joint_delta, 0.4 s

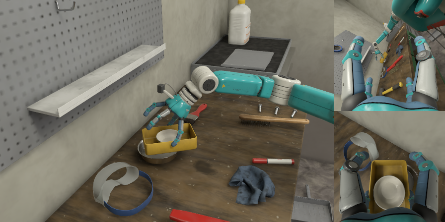R joints 6 84 13 89 -104 61 -35, 498 -651 146, 71 -12 -70, -60 -61 -51, 124, tips 0 -62 123, 61 0 123, 0 75 118, -76 0 118. L joints 49 22 -1 94 -59 94 -147, 408 93 251, -41 -91 -7, -88 42 -24, 126, tips 0 73 123, 73 0 123, 0 -73 123, -73 0 123. Torso joints 404. Camera 738 169 658, -28 -84 -47, -94 34 -4

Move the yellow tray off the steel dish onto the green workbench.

R414498558705418534694485t500500500i500500500m500446502r555500503 L501500500501500499501500 T499
